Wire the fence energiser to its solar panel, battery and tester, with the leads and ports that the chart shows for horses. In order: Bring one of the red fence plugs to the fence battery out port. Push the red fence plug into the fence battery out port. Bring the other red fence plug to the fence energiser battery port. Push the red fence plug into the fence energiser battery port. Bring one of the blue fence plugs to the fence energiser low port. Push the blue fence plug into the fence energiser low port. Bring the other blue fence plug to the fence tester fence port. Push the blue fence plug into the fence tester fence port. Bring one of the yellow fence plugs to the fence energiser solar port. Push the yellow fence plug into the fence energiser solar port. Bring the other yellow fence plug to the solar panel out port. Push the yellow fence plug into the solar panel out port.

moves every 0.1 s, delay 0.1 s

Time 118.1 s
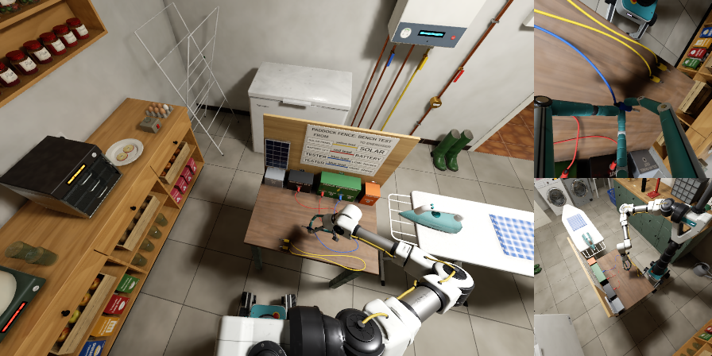C556 R564783359459590516416456533011t500487667i511502700m490503699e639683277

R550499508500526500500
R550500507501526500500
R550499507501526500500
R550499508501526500500
R550500508500526500500
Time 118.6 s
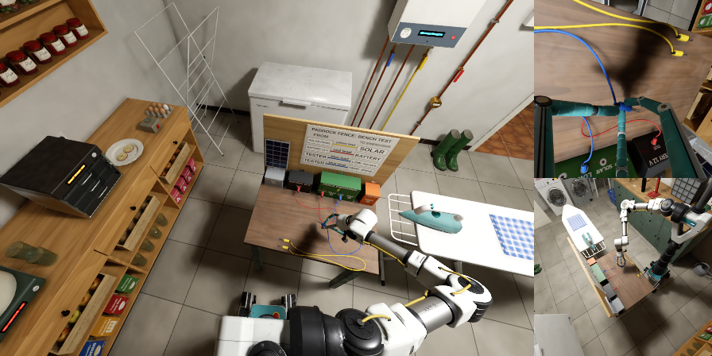C556 R584783363467590529432456559011t500487667i511502700m490503699e643679267

R550500508500526500500
R549500508500526500500
R550499508501527499500e504492490
R550499508501527499500
R549499508501527500500
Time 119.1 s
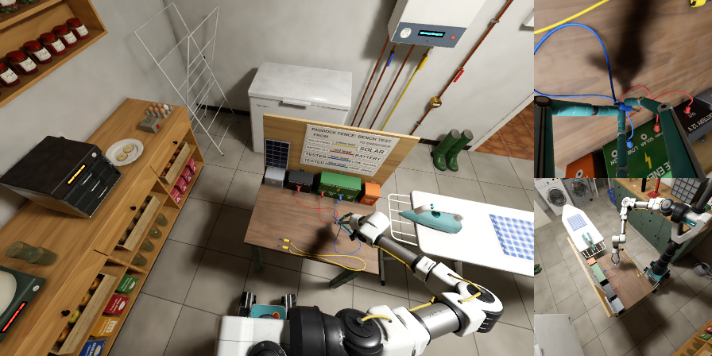C556 R604783367479590538456456579011t500487667i511502700m490503699e645677262

R550499509501526500500
R549500508500526500500
R549499509500526500500
R549499509500526500500
R549499509500526499500
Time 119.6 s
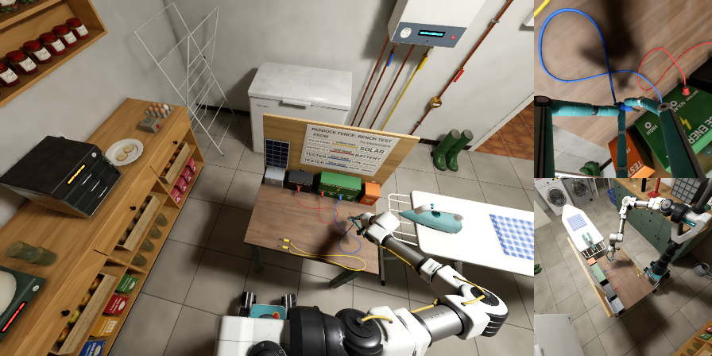C556 R626783372494590544489456589011t500487667i511502700m490503699e645676260

R549501511500526499500
R547504516501525499500
R543508522501522500500
R535512526501516500500
R524514528500511500500
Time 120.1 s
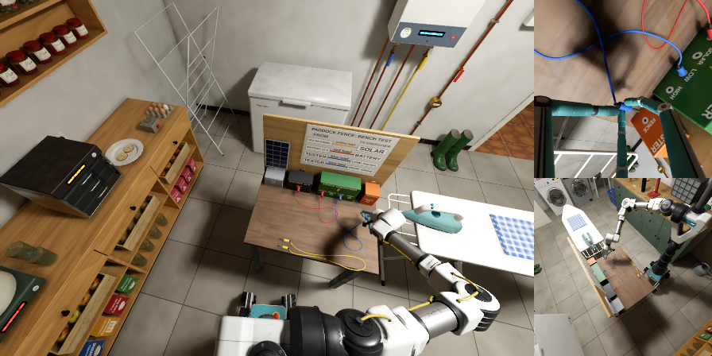C556 R643785377507590544515456588011t500487667i511502700m490503699e644678262

R514512524500506499500
R507509518
R503505510
hold
hold
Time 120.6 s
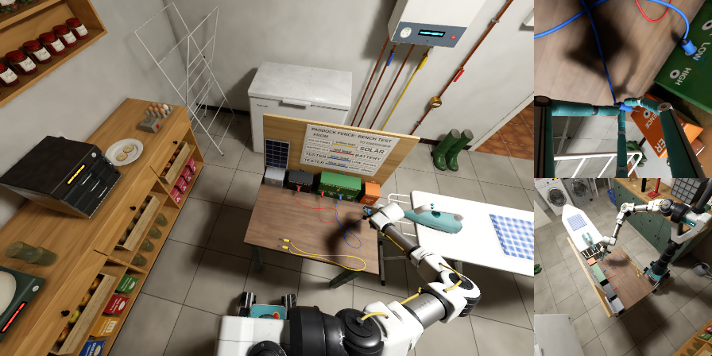C556 R649790385510590543521456587011t500487667i511502700m490503699e640684270

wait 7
R498498498
hold
hold
hold
R499498499
hold
R499498500
R500498503
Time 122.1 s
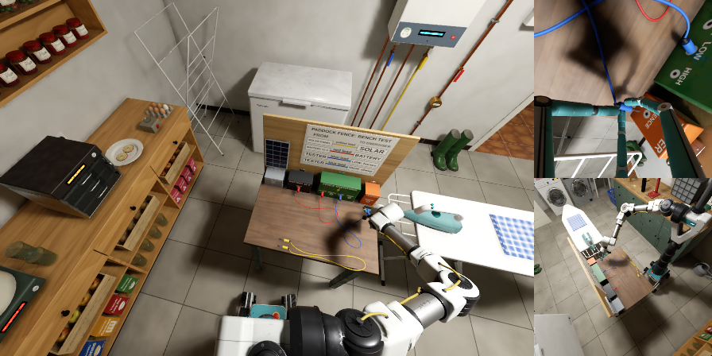C556 R649790385511590543521456587011t500487667i511502700m490503699e640684271

R500498507
R502498512500501500500
R503497515
R503497515500502500500
R503497513500501500500
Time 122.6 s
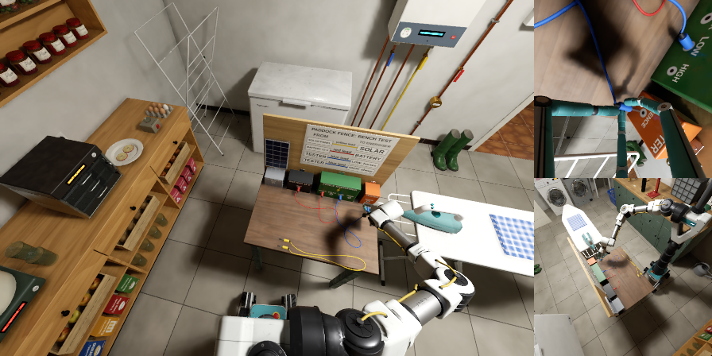C556 R650790389511590543521456587011t500487667i511502700m490503699e639685273

R501498511
R501497509
R500498506
Re497499507
hold
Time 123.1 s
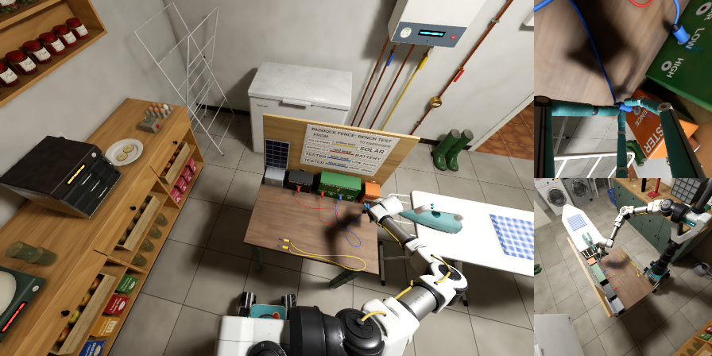C556 R651790393511590543522456587011t500487667i511502700m490503699e637687277

hold
hold
hold
R499498501
R500497504
R500497507
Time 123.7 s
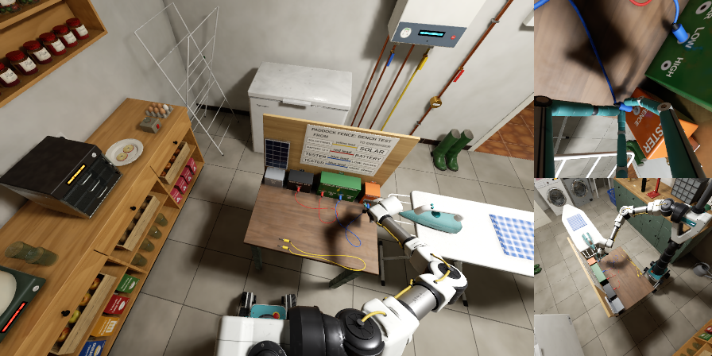C556 R651790394511590543522456587011t500487667i511502700m490503699e637686278

R501497509
R500497510
R500497510
R500497509
hold
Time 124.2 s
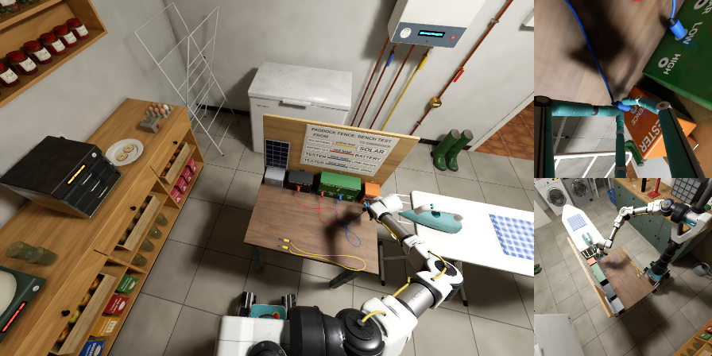C556 R652790397511590543522456587011t500487667i511498699m490499698e635687281

R499497503
Ri495510500m504508502
Ri492517499m506513502
Ri491517499m509518502
Ri488515498m512516500
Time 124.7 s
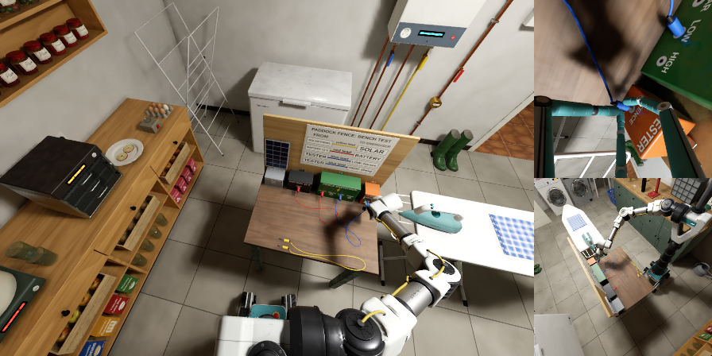C556 R652789398511590543522456587012t500487667i511504700m489504701e635687282

Ri501513499m500514500
Ri509503500m488504500
Ri510498501m482496499
Ri517492502m478490498
Ri518489502m482488498
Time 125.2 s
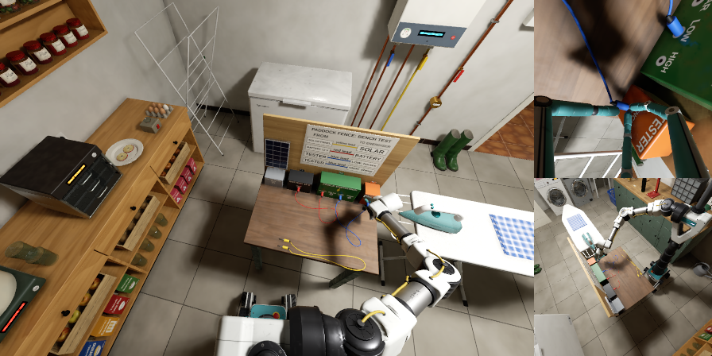C556 R652789398511590543522456587024t500487667i511516699m485516701e635687282

Ri508494501m500496500
Ri497500500m509502501
Ri491503499m512504501
hold
hold
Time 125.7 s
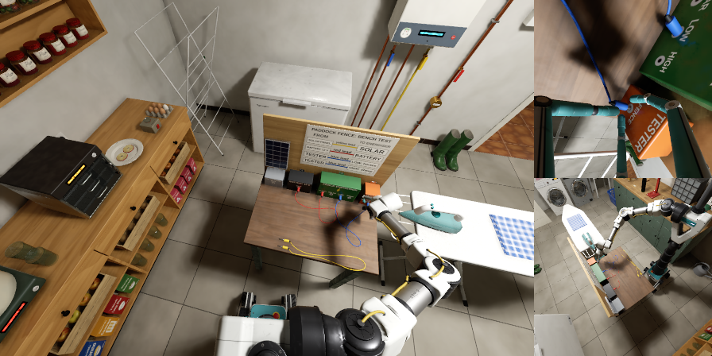C556 R652789398511590543522456587026t500487667i520509700m480509700e635687282

R498499495
R497500492
R496501485500499500500
R495502480
R495502480m500500499
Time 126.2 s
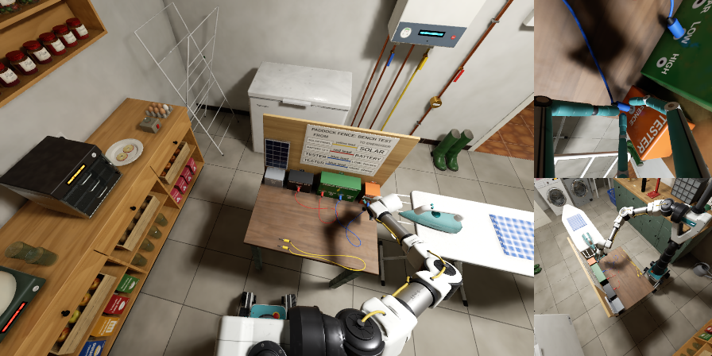C556 R651790396511590543522456587023t500487667i518510700m483510700e636687279

R496502483
R497500489500499500500
hold
hold
hold
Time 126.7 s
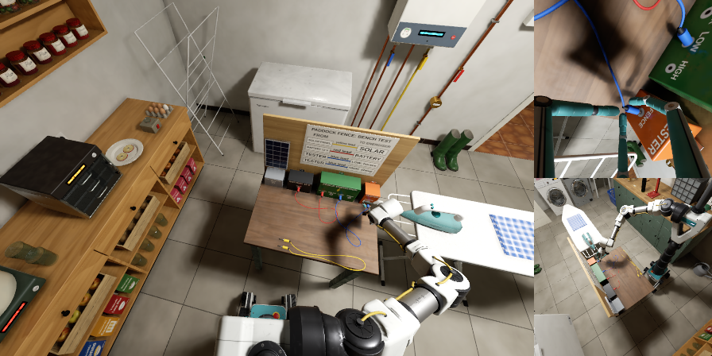C556 R650791391510590543521456587023t500487667i518510700m483510699e638686276

hold
Ri490495500m512494500
Ri483490496m517490497
hold
Ri490494496m510495496
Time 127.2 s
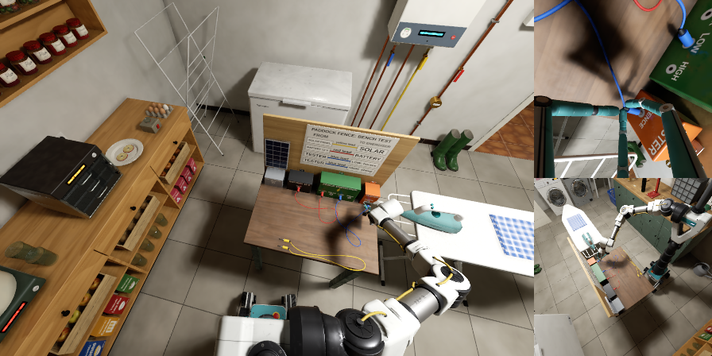C556 R650791391510590543521456587008t500487667i509504699m492503699e638686276

Ri483492493m516493493
Ri476490489m522491490
Ri475491489m524491489
Ri474493488m526493488
Ri473495488m527496488
Ri472497488m528498488
hold
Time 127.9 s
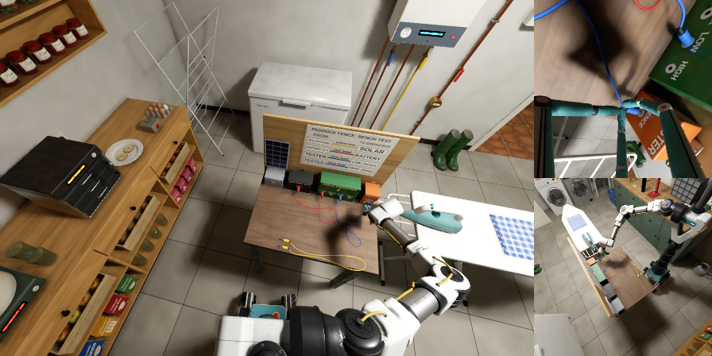C556 R650791391510590543521456587006t500487667i507502698m493501698e638686276

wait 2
R499498501
R499497504
R500496507
R500496511
R501495513i490499497m509499498
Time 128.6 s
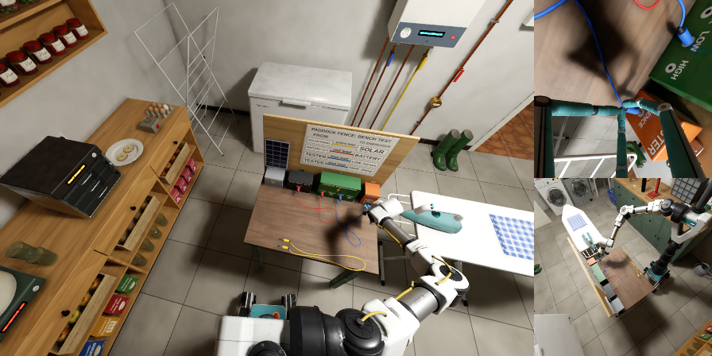C556 R651791392510590543521456587006t500487667i508500698m493500697e637686277

R501495515i484500495m515500497
R502494516i477504494m521504496
R501494517i472505492m525507495
R501494518i471505491m526507494
R501495518i470504489m526506492
